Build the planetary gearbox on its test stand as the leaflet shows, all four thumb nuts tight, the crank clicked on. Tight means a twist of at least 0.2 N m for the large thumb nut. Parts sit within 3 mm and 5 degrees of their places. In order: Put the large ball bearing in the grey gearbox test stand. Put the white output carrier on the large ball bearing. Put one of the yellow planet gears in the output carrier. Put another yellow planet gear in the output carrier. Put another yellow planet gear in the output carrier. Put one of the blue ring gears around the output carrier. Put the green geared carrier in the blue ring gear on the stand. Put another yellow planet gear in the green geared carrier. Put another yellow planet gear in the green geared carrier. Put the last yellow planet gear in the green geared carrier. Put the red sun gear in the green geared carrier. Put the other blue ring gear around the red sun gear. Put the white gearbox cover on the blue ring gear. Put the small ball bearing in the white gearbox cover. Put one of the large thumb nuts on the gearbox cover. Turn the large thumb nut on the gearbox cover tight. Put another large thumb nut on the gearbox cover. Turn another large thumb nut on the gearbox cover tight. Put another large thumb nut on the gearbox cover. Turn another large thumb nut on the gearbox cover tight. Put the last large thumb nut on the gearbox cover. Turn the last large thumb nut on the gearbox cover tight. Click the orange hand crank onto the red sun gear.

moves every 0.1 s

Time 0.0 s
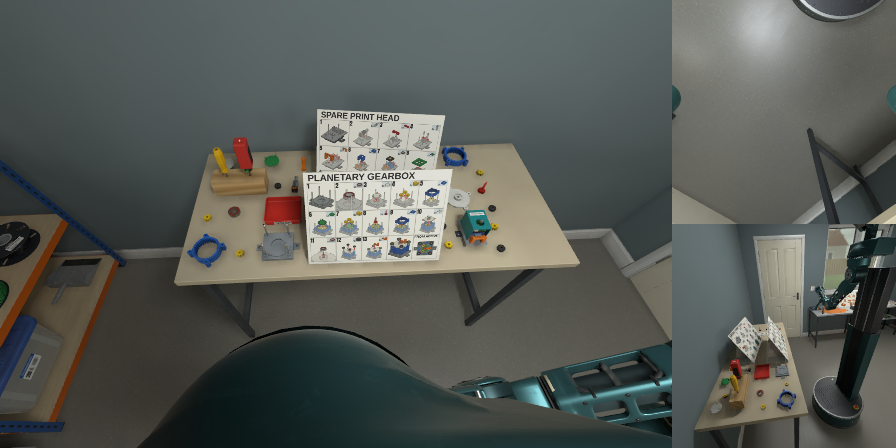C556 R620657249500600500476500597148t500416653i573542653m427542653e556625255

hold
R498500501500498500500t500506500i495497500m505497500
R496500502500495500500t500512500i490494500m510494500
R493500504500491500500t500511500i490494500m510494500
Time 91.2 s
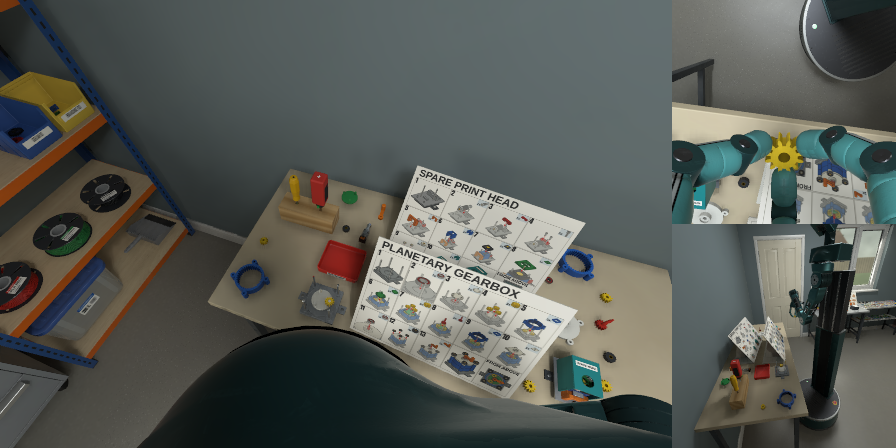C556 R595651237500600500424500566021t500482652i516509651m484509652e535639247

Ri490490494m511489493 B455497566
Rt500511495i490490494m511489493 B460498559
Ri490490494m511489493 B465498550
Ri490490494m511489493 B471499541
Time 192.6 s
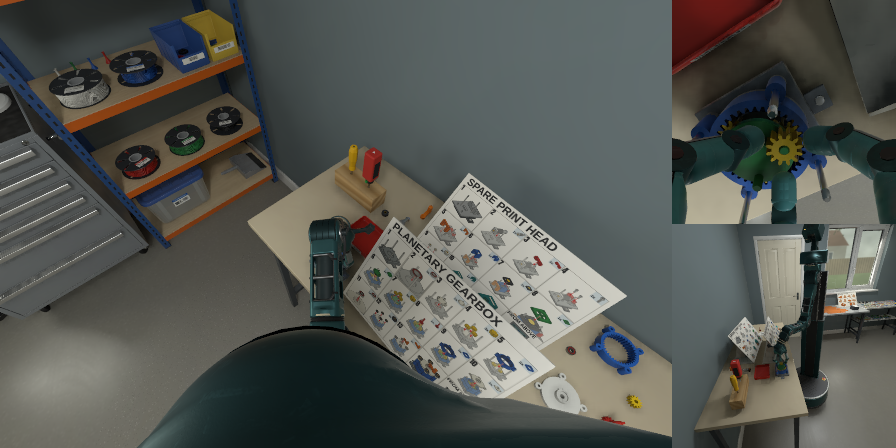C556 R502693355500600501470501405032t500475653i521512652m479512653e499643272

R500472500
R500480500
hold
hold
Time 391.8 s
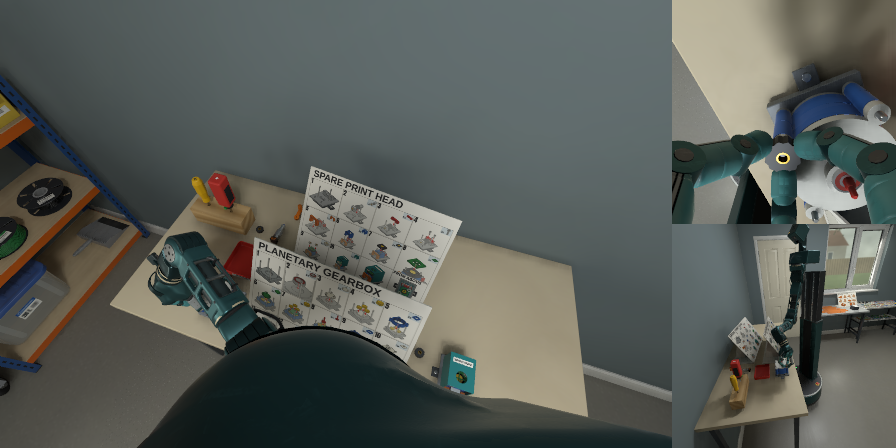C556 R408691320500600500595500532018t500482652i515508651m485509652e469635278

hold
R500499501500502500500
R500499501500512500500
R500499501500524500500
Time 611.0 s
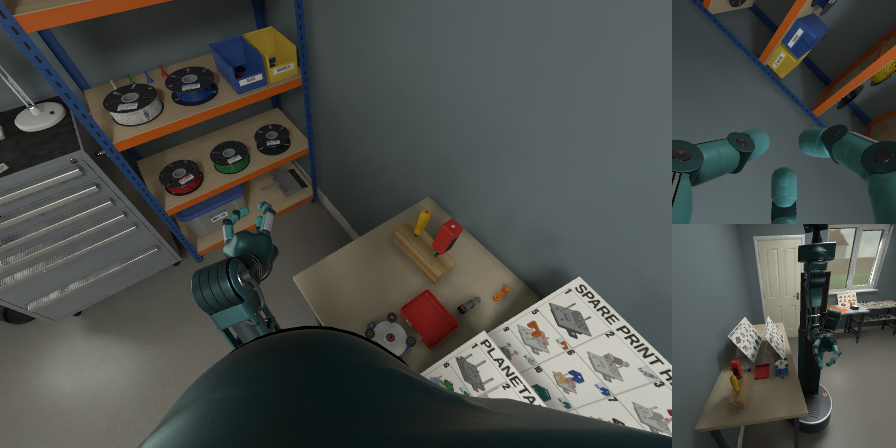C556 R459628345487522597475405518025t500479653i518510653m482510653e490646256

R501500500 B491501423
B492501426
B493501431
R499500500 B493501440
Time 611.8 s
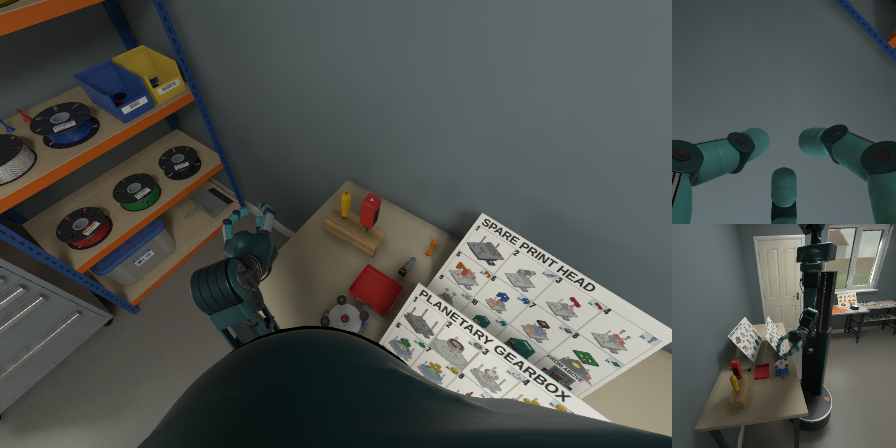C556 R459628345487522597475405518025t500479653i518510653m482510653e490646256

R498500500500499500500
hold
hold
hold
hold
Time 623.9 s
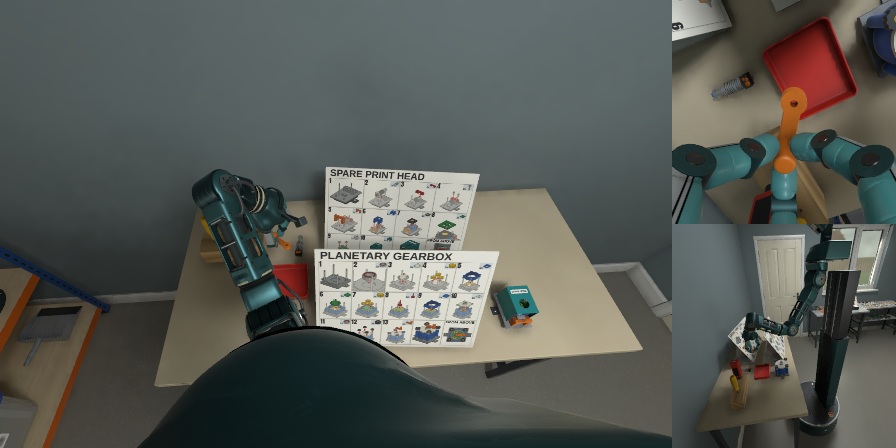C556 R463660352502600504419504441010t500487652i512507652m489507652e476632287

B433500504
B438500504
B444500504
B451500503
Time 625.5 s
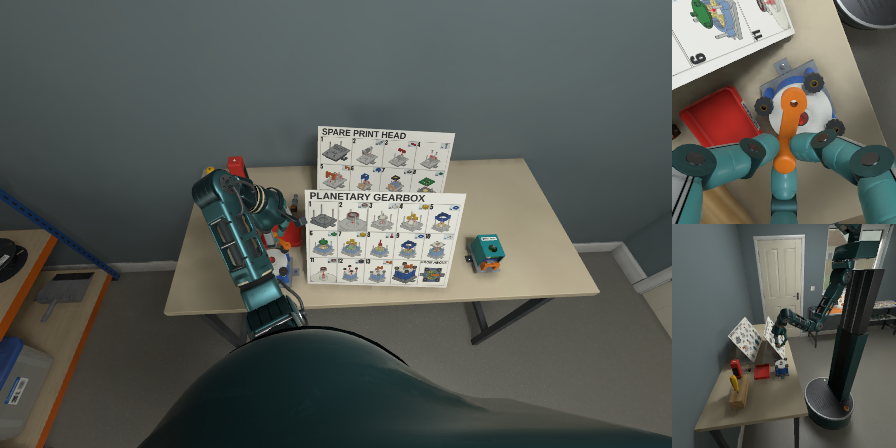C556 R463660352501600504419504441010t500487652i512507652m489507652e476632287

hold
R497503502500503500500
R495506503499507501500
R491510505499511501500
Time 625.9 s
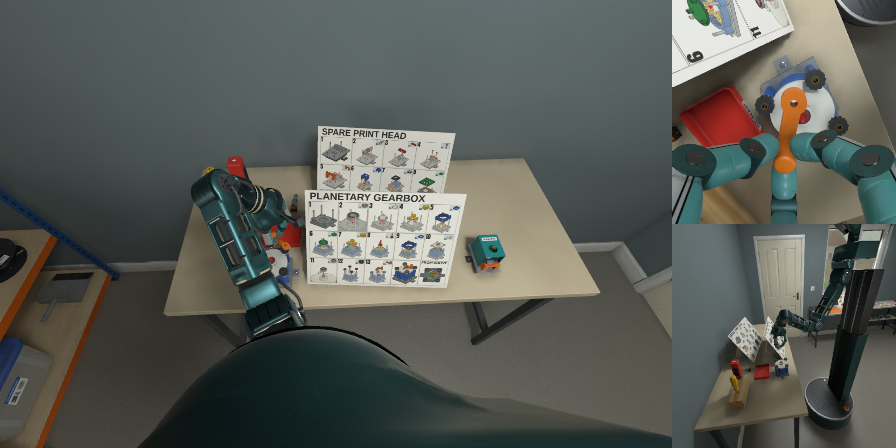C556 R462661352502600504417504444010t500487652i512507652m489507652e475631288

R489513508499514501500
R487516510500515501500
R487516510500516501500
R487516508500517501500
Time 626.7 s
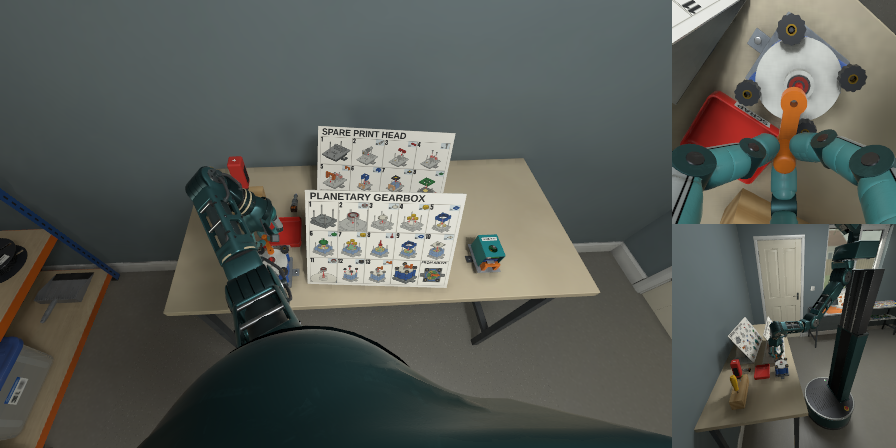C556 R452674359500600504401501487010t500487652i512507652m489507652e468621297

R497512501501506500500
R499508500500503500500
R500502500
hold
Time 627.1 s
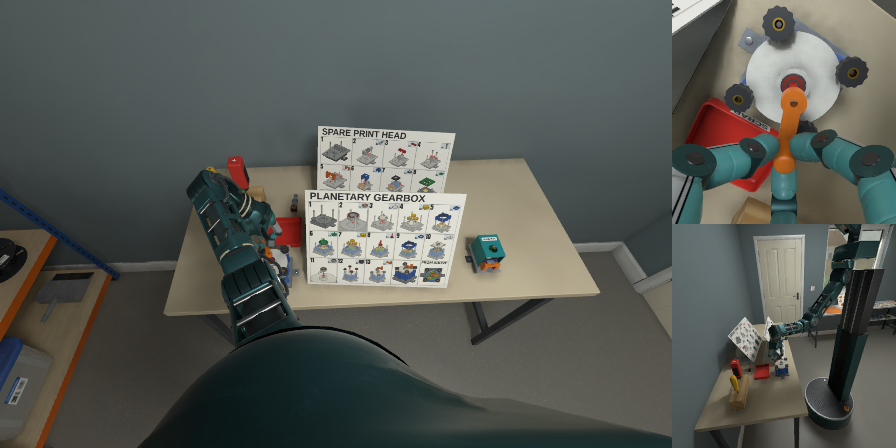C556 R452678359501600504400501493010t500487652i512507652m489507652e467620298

hold
R500503500
R500507500
R500508500500499501500
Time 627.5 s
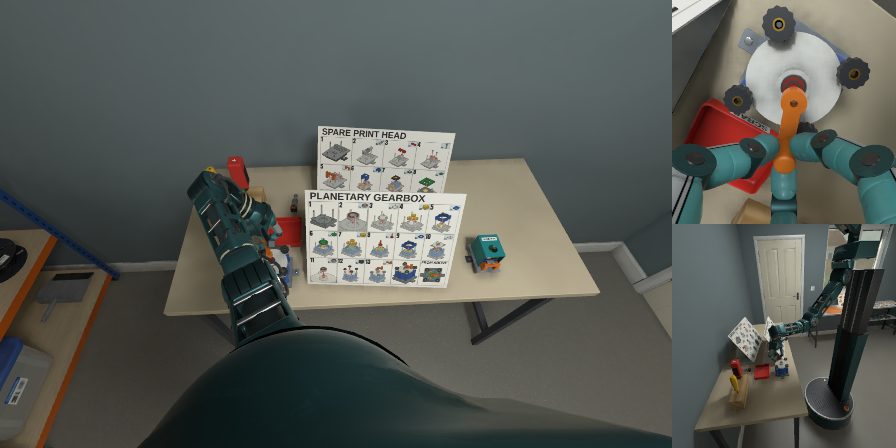C556 R452679359501600504400501492010t500487652i512507652m489507652e467620298

R500507500
R500504500
hold
hold
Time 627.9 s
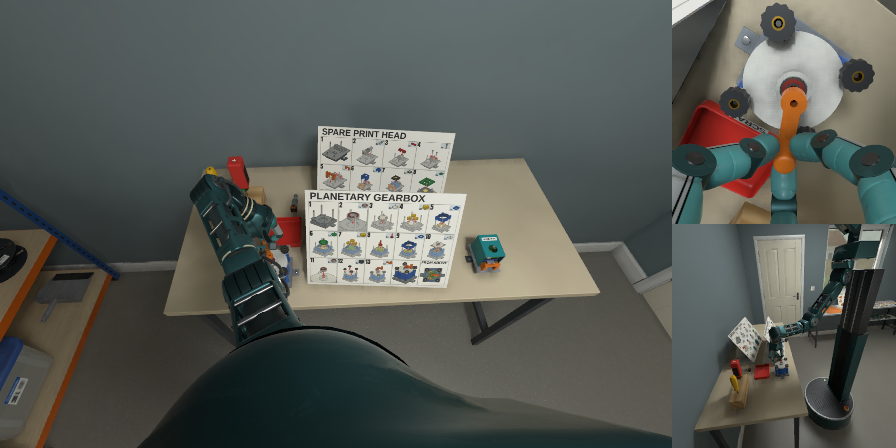C556 R452681359500600504400500492010t500487652i512507652m489507652e468620298

hold
R500501500
R500502500
R500503500
R500503500
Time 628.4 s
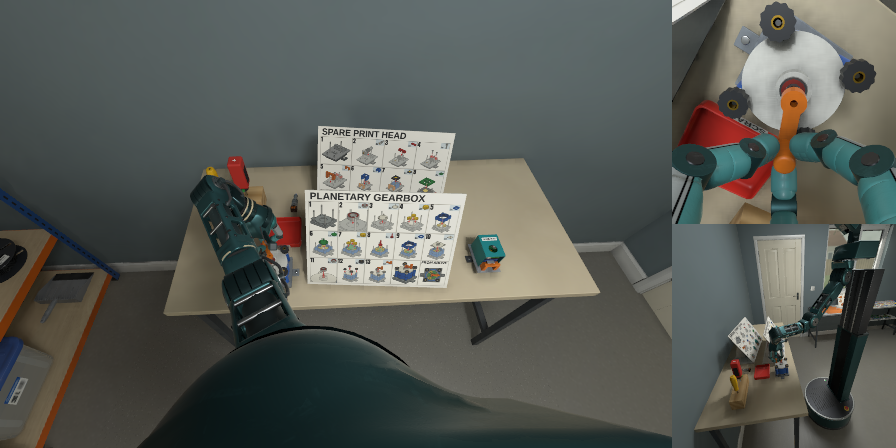C556 R452682359500600504400500492010t500487652i512507652m489507652e468620298

R500503500
R500502500
R500501500
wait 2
R500501500
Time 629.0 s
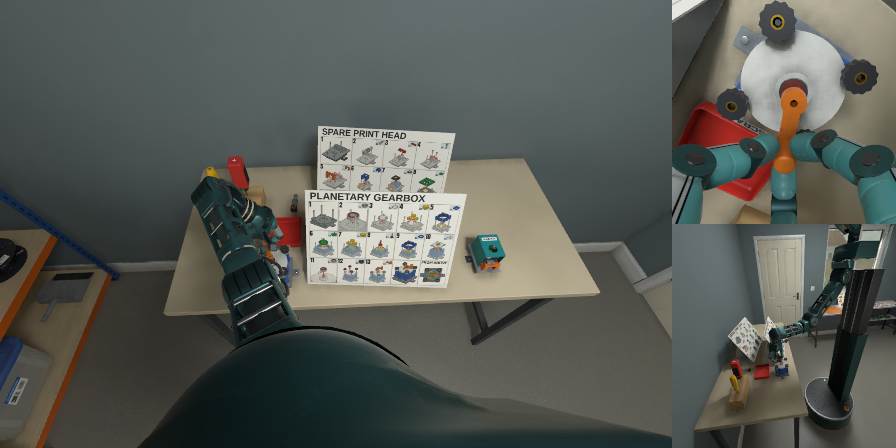C556 R451682359500600504400500492010t500487652i512507652m489507652e468620298

R500502500499499500500
hold
R501501500
hold
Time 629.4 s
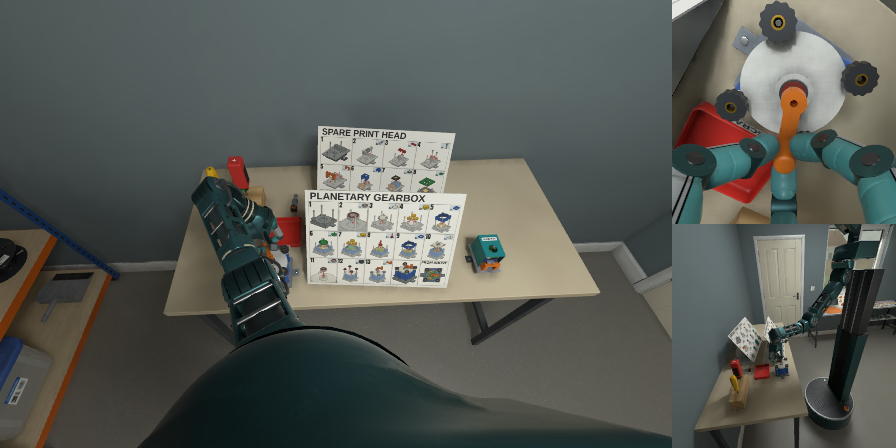C556 R452683359500600503400500491010t500487652i512507652m489507652e468620299

hold
hold
hold
Rt500506498i491494495m509493495
R501500501500499500500t500504499i493495496m507494496
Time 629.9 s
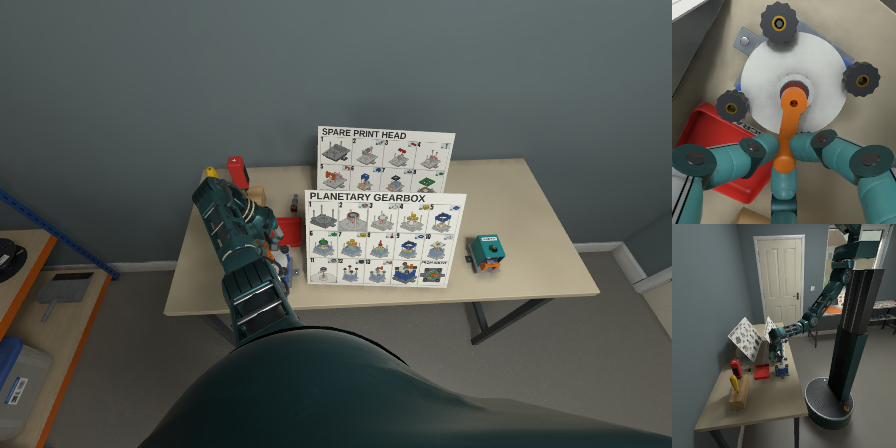C556 R452683359500600503400500491010t500487652i512507652m489507652e468620299

R503500501500498500500i494495497m506495497
R505500501500496500500t500504498i495496497m505495497
R507500501500495500500t500503498i496496497m505496497
R508500502500495500500i496496497m505496497
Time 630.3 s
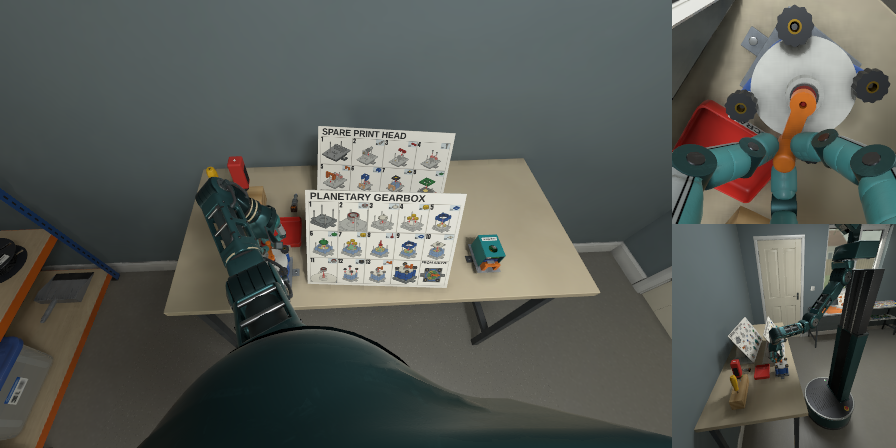C556 R454683360499600503401500485011t500486653i513507652m489507652e469621298

R508500501499495500500t500503499i496496498m504496498
R508500500499495500500i496496498m503497498
R507500500500495500500i496496498m503497498
Ri496496498m504497498
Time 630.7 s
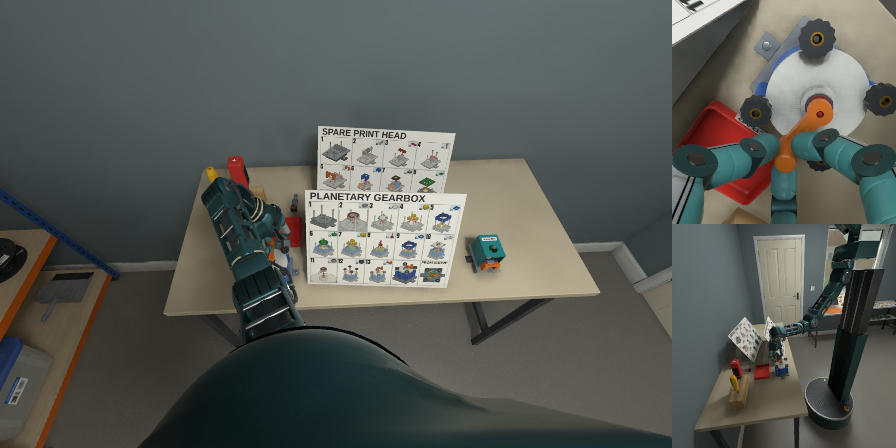C556 R456683360499600502402500479011t500487653i513507652m488507653e471623297

R502500499i496496498m504497498
Rt500502499i496496498m504497498
Ri496496498m504497498
Ri496497498m504497498
Rt500501499i497498498m503498498
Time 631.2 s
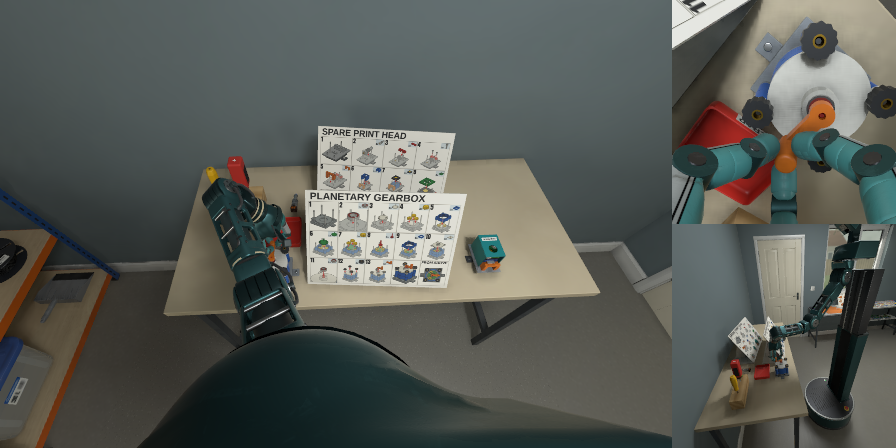C556 R457683360499600503402500478011t500487653i513508653m488507653e472624296

Rt500501500i499499500m501499500
Rt500499500i501500500m499500500
Rt500498500i501501500m499501500
Rt500497500i502501500m498501500
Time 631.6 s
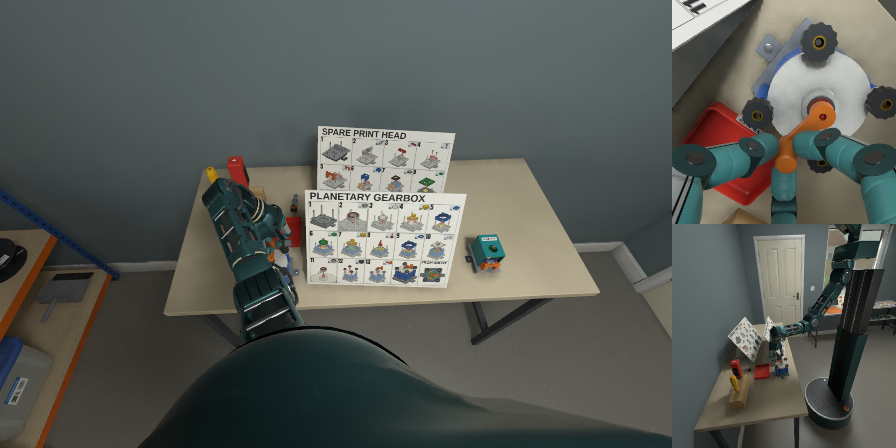C556 R457683360499600503402500478014t500486653i514508653m486508653e472624296

Ri502501500
Rt500498500
Ri499500500
hold
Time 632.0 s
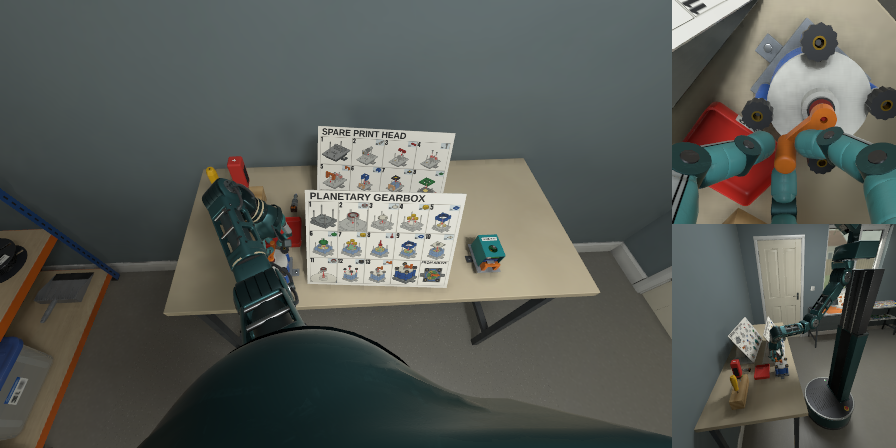C556 R457683359499600503402500478017t500484653i515509653m485509653e472624296

hold
R501500500500499500500m501500499
R502500500500498500500
R504500499499497500500
R505500499500496500500
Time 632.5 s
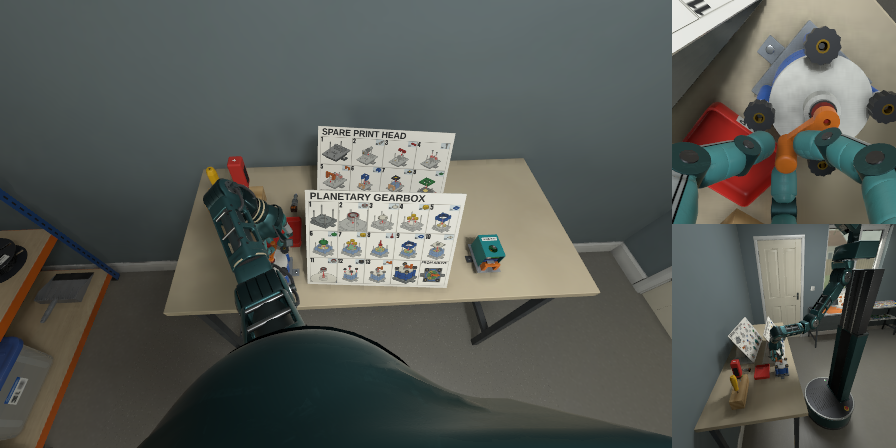C556 R458683359499600502403500476016t500484653i514508653m486508652e472624296

R506500499500496499500
R506500498500495499500
R506500497500495500500
R506500496499495500500
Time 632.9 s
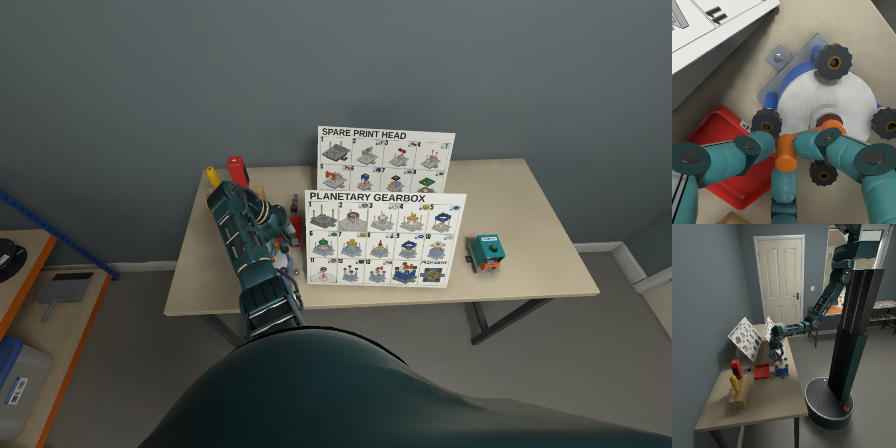C556 R460683359500600502405500469016t500484653i514508653m486508652e474627293

R506500495499495500500
R506500495500494500500
R505500495500494500500
R505500494500494500500
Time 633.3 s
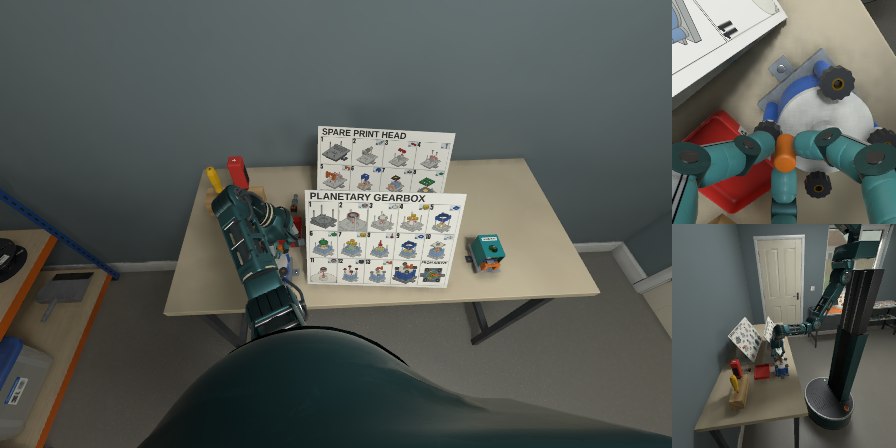C556 R462683356500600501408500461016t500484653i514508653m486508652e476630290

R504500494500495500500
R504500493499495499500
R502500494499495499500
R502500494500495500500
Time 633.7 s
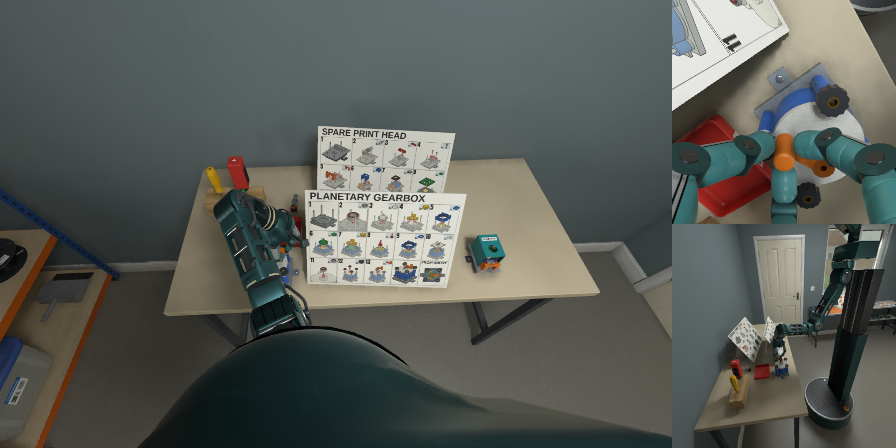C556 R464683354500600500411500454016t500484653i514508653m486508652e478633287

R501500494500495500500
R501500495500496500500
R500500496500497500500
R500500497500498500500
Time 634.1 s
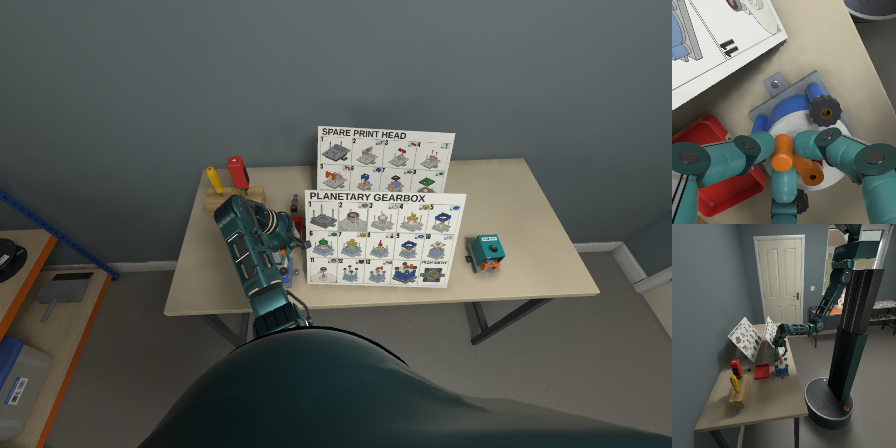C556 R464683352500600501414500449016t500484653i514508653m486508652e479634284

hold
R500500499
hold
hold
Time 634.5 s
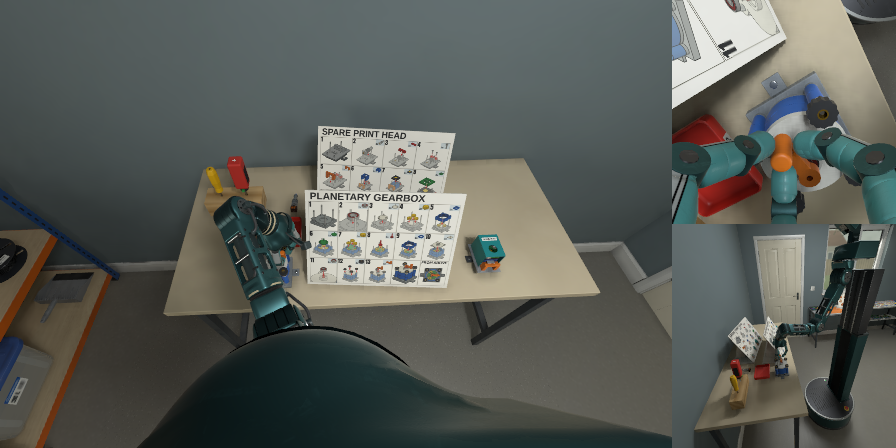C556 R464683351500600500414500448016t500484653i514508653m486508652e479635284

hold
R500500499
R500500498
R500500498
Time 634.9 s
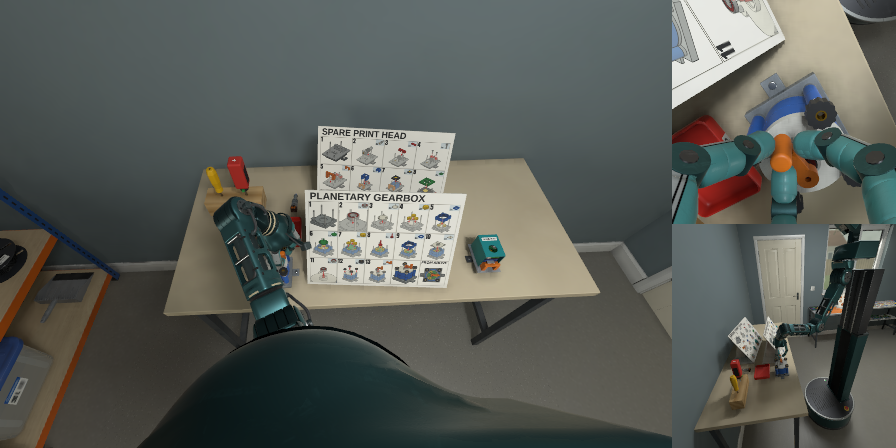C556 R464683351500600500414500448016t500484653i514508653m486508652e479635283

R500500498
hold
hold
R500500501
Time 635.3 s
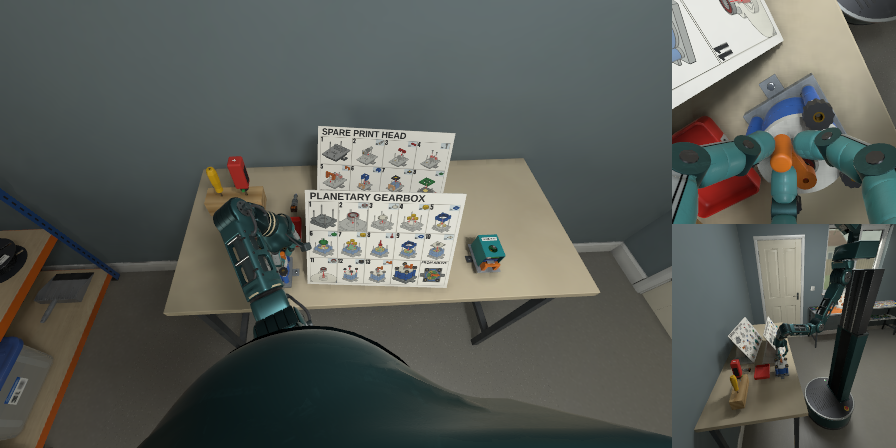C556 R464683350500600500414500448016t500484653i514508653m486508652e479635283

R500500502
R500500502
hold
hold
Rt500497500i502501500m498501500
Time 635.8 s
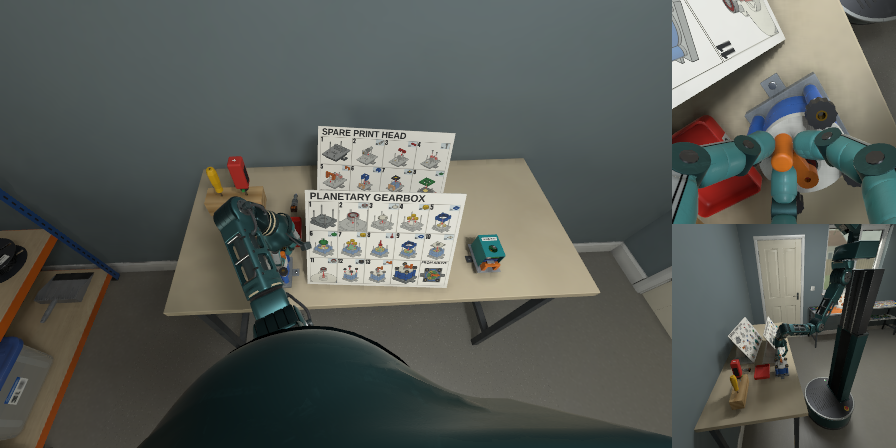C556 R464683351500600500414500448016t500483653i514508653m486508652e479635284

Ri503502500m497502500
hold
hold
R500499500
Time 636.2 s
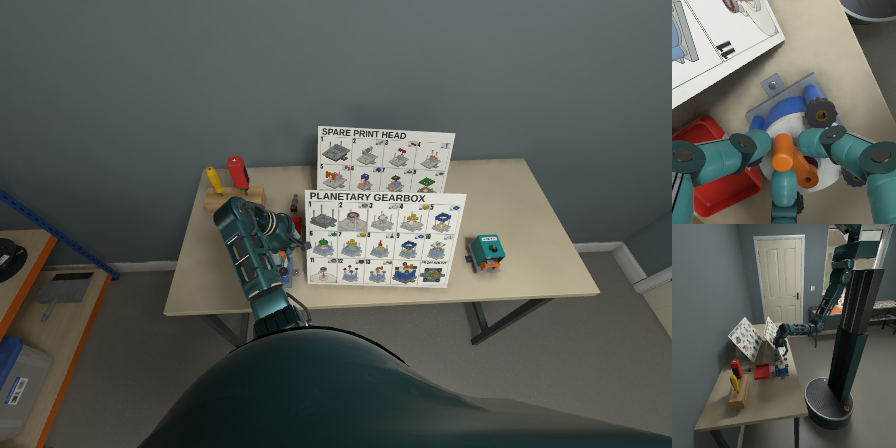C556 R464683351500600500414500448023t500481653i517510653m483510652e479635284

R500495500
R500490500
R500485500
R500484500
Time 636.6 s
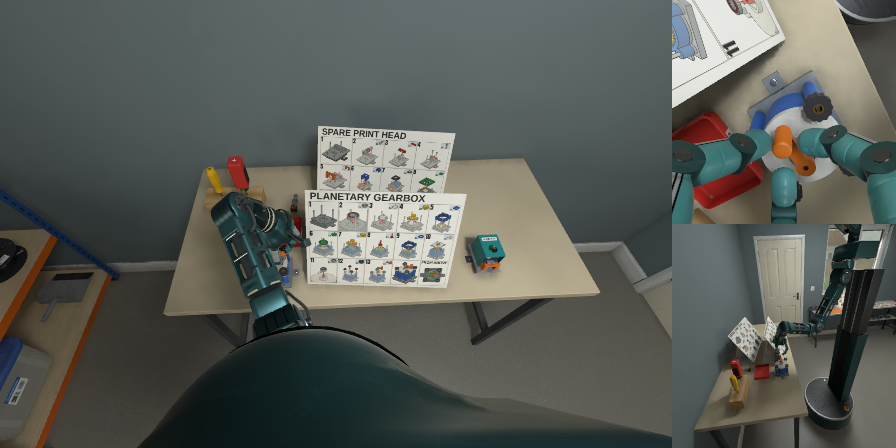C556 R464678351500600501414500448023t500481653i517510653m483510652e479635284

R500489500
hold
hold
hold
R492501500t500505500i495497500m504498500
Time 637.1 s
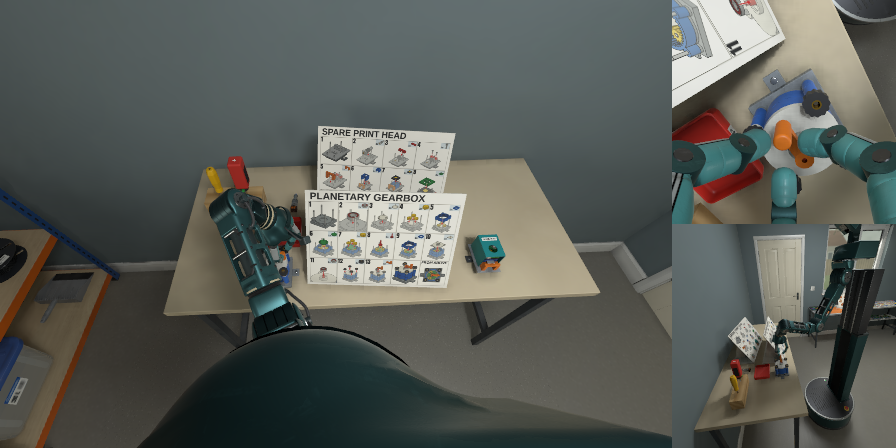C556 R464677351500600500414500448023t500481653i517510653m483510652e479634284

R483502500
R481503499t500505500m504498500
R484505499t500505500i495497500m504498500
R489508499t500505500i495497500m504498500
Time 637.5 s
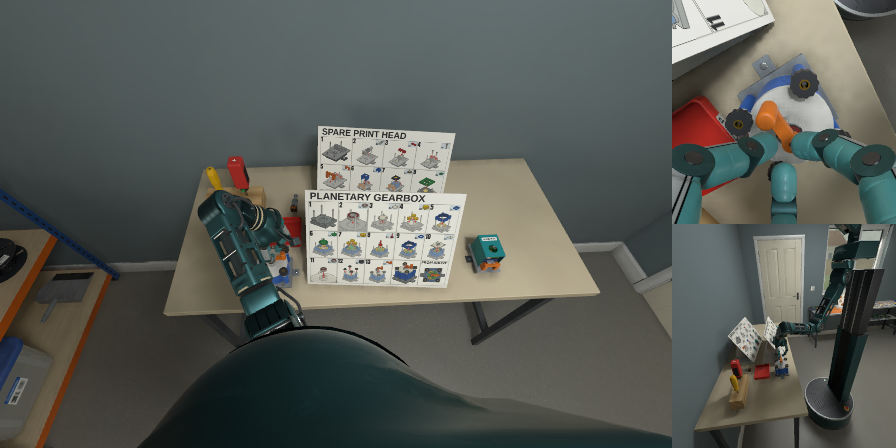C556 R458678351500600500414501448013t500486653i513507653m486508652e475633285

R493509500t500505500i495497500m504498500
R497510500t500505500i495497500m504497500
R497510500t500505500i495497500m504497500
R498508500t500505500m504497500
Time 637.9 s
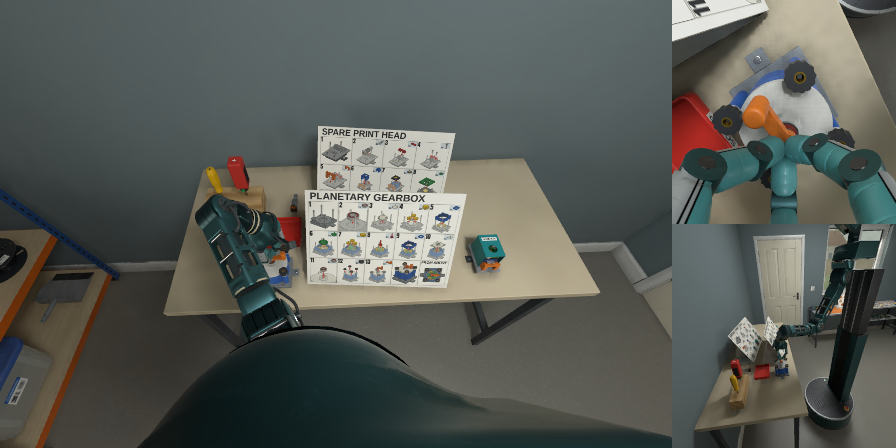C556 R455682350500600500414500448001t500492653i507504654m491505653e474632285

R499505500t500504499i496498499m505497500
R500504500t500505497i493496496m505497497
R501506500t500506497m505497497
R501508500
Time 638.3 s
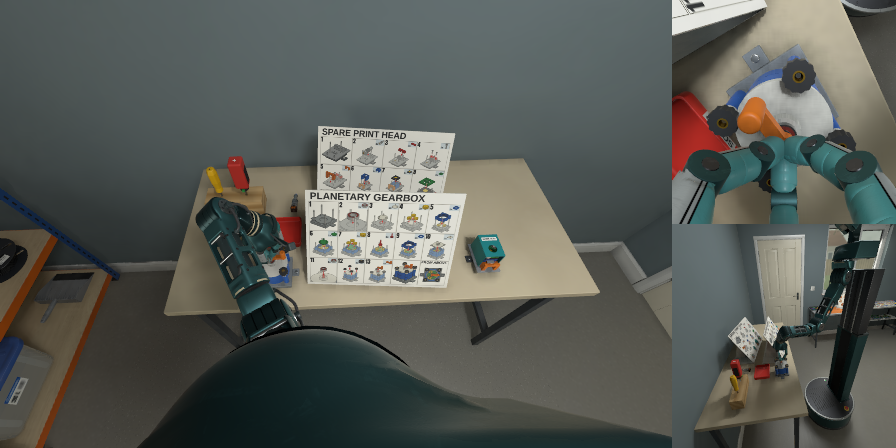C556 R455683351500600501414500448000t500493653i506504653m493504653e474632286

R501509500499500500500i492496497m506497497
R500510500t500509496i489494495m509495495
R500511500
R501512500
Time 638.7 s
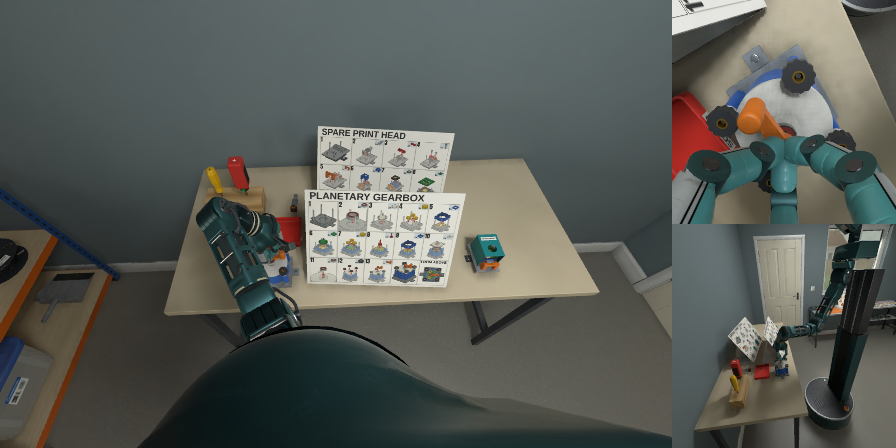C555 R455684352500600501414500448000t500493653i506504653m493504653e474632287

hold
R501509500i490494495
R501506500i489494494m509495495
R501502501t500510495i488493493m511494494
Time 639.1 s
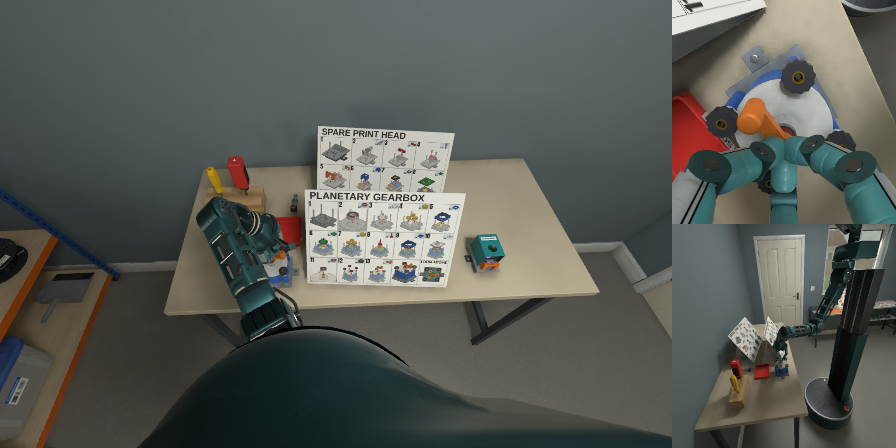C555 R455684351500600500414500448000t500493653i506503653m493504653e474632287

R501498500t500511494i487492492m512493493
R501497500t500512494i486492491m513493492
Rt500513493i485491490m513492491
Ri484491490m514492491
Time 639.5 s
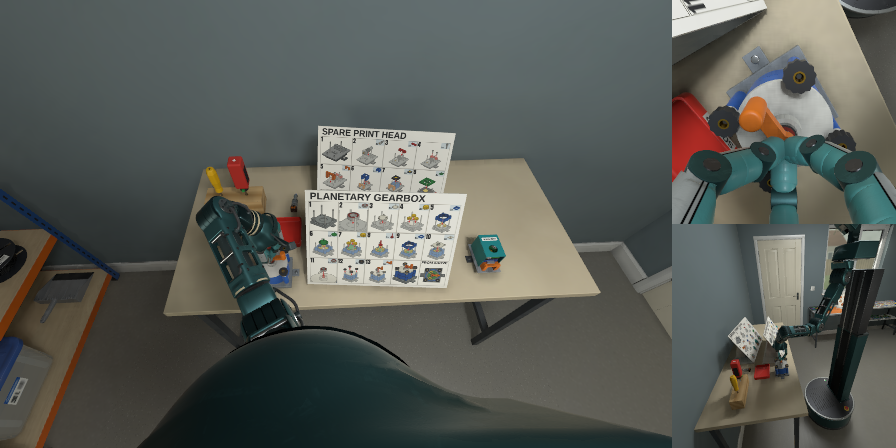C556 R455683350500600500414500448000t500493653i506504653m493504653e475632285

Rt500514492i483490489m515492490
R500499500t500513493i484491490m514492491
R501492501t500507495i490494493m508495494
R503485501t500495498i503501497m497502498
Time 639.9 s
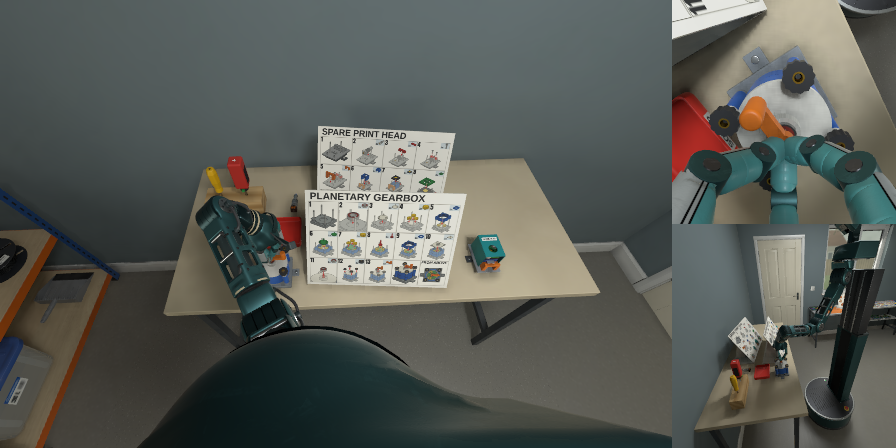C556 R456682350500600500414500448000t500493653i506503653m493504653e475632285

R512485501t500487499i511506499m490506500
R520490500t500487500i512507500m489506501
R521495500m491505501
R516498500
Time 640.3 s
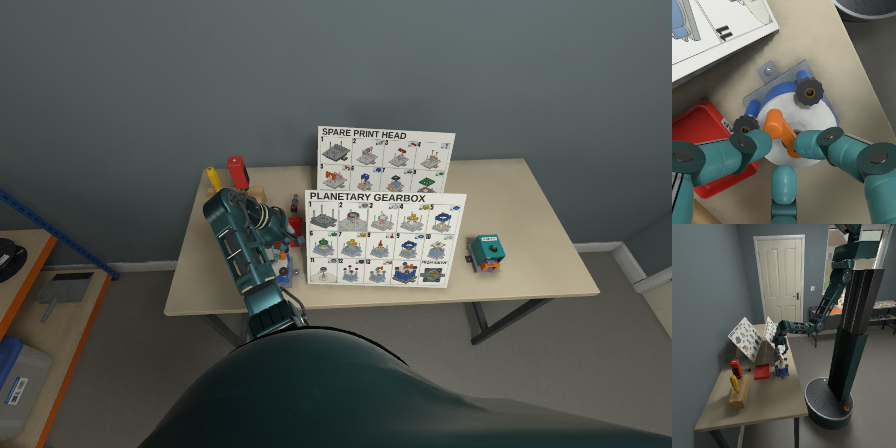C556 R462677351500600500414500448022t500480652i516510652m484509652e477634285

R509500500
R503501500
hold
hold
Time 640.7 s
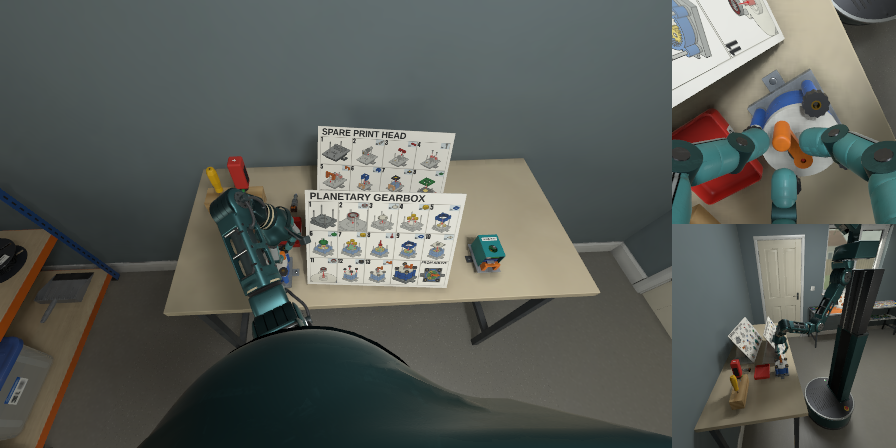C556 R464677351500600500414500448025t500479652i518511653m482510652e479634285

R500504501
R501509502
R501511501
R501511500
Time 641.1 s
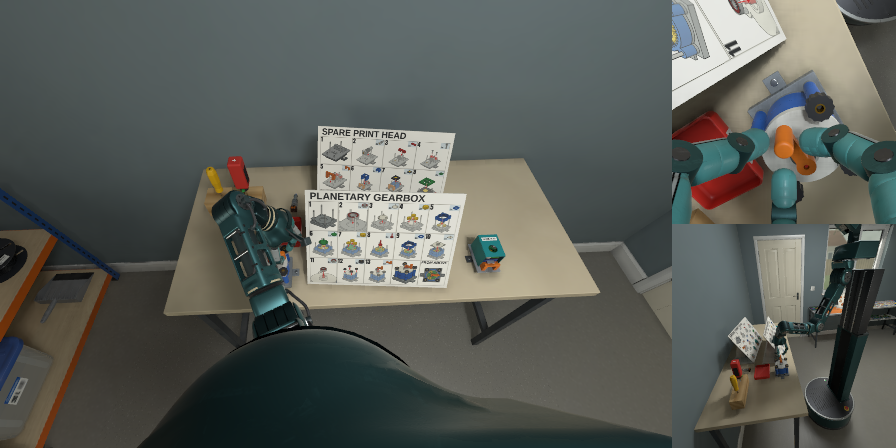C556 R464680351500600500414500448025t500479652i518511653m482510652e479634285

R500510500
R500509500
hold
R500502500
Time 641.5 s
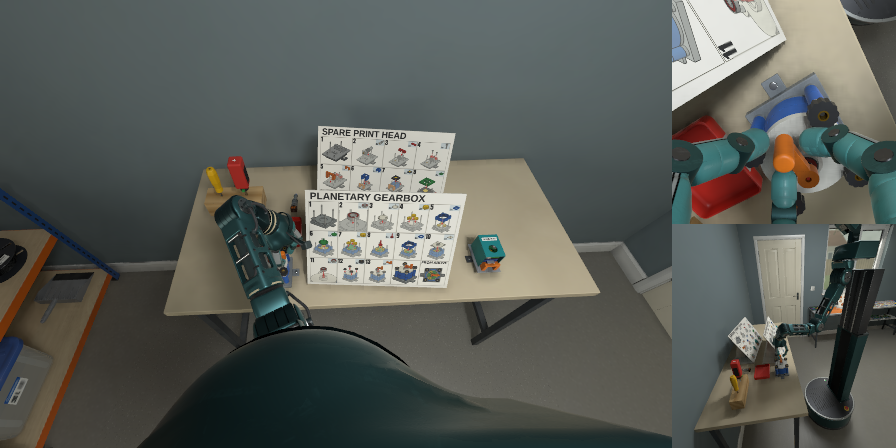C556 R465683351500600500414500448025t500479652i518511653m482510652e479635284

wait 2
Rt500503500i497498500m502499500
Rt500505500i495497500m504498500
Rt500505500
Rt500505500i495497500m504498500
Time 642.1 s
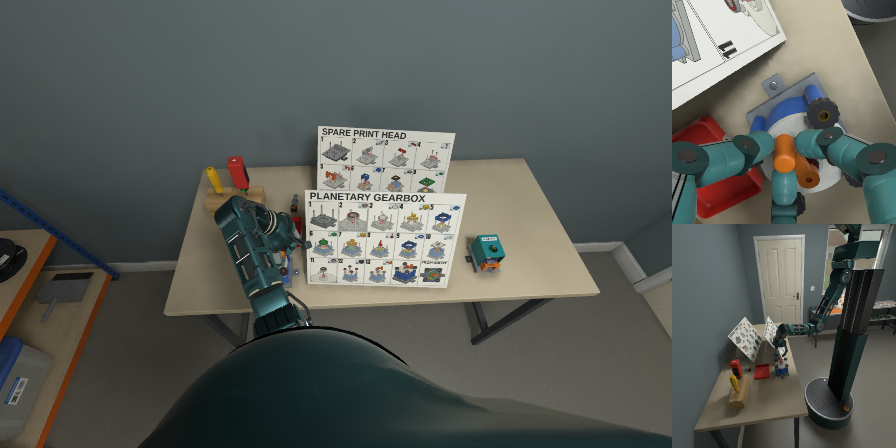C556 R464683351500600500414500448017t500484652i515508653m485509652e479635284

Rt500505500i495497500m504498500
Rt500505500i495497500m504498500
Rt500501500i498499499m501499500
Rt500504498i494497496m505497497
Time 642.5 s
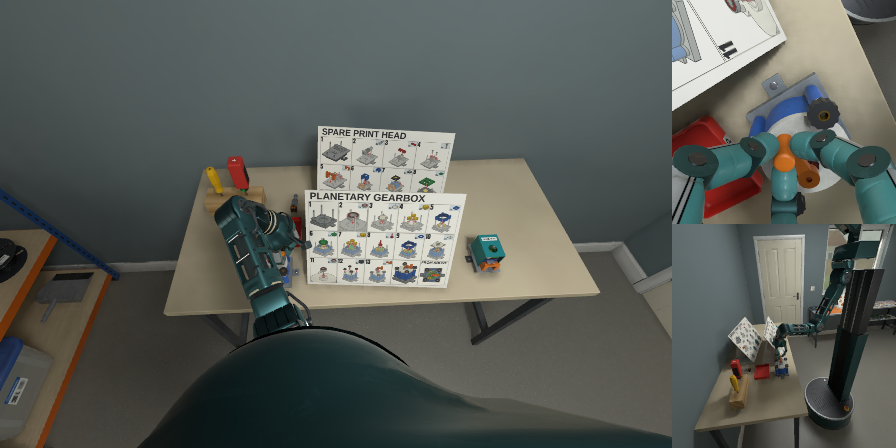C556 R464683351500600500414500448012t500487653i512507654m487508653e479635284

Rt500507496i490494494m509495495
Rt500509495i488493493m511494493
hold
R500498500
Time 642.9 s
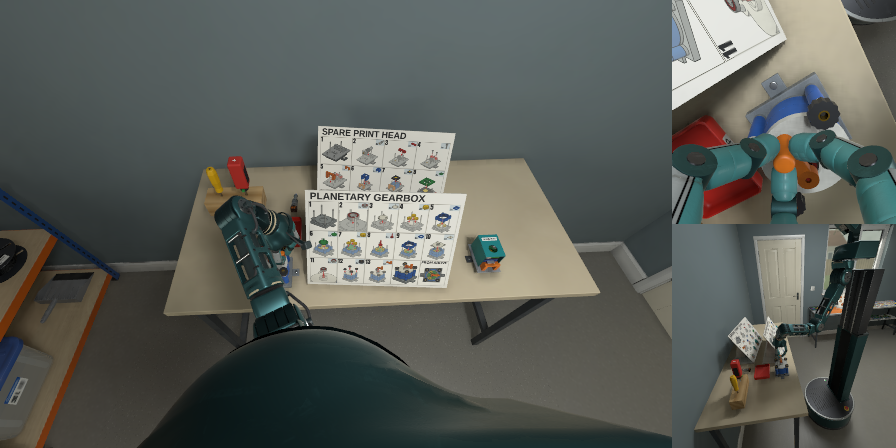C556 R464683351500600500414500448010t500488652i511506653m488507652e479635284

R500496500
R500495500
R500495500
R500495500
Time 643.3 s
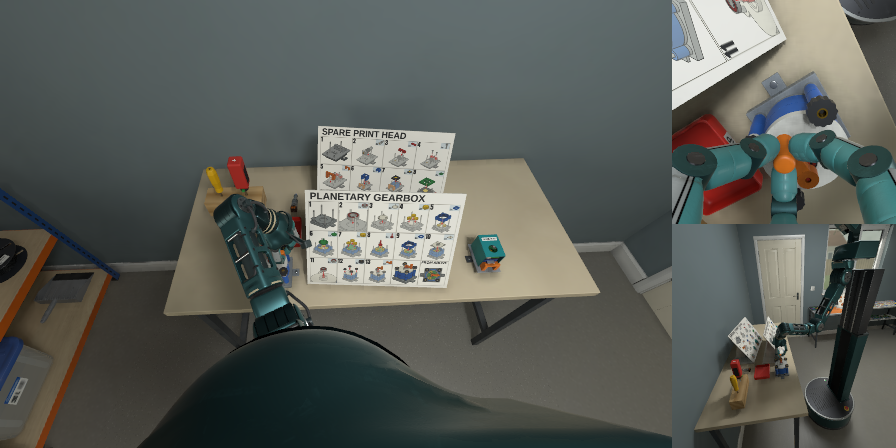C556 R464682351500600500414500448010t500488652i511506652m487507652e479635284

R500495500
hold
hold
hold
R501499500
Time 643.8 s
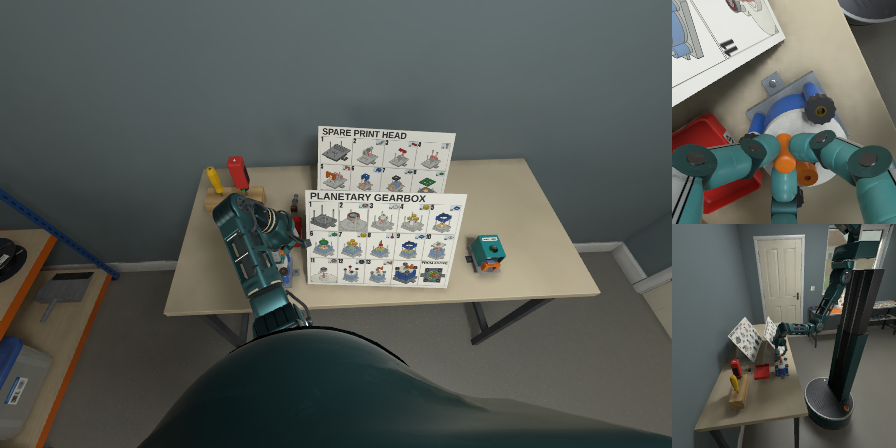C556 R465681351500600500414500448010t500488652i511506652m487507652e479634284

R500501499
R499503499
R499504499
R499504499
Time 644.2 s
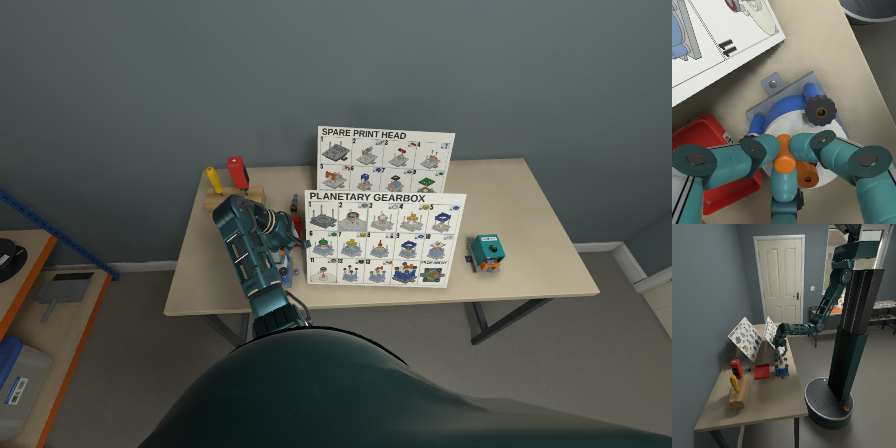C556 R464682351500600500414500448010t500488652i511506652m487507652e479635284

R500503500
R500502500
hold
hold
Rt500504498i494497497m505497497
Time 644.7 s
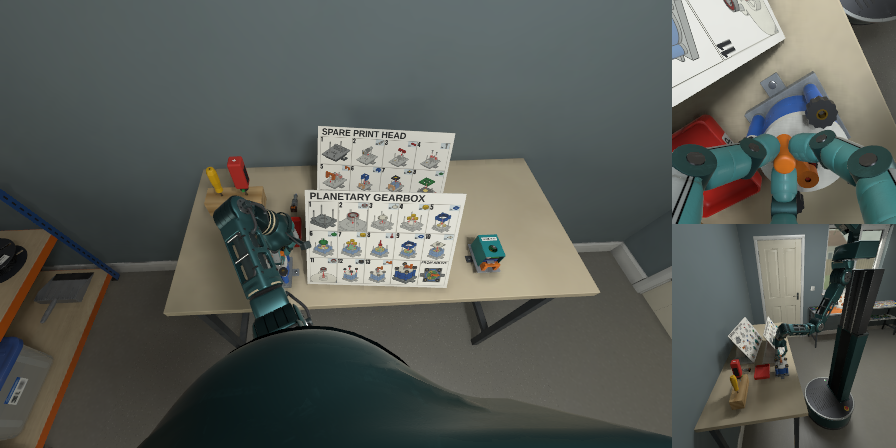C556 R464683351500600500414500448010t500488652i511506652m487507652e479635284

Rt500499500i499500500m501500500
Ri501500500m499500500
Rt500499500i501501500m499501500
Rt500498500i502501500m498501500
Rt500497500i502501500m498501500
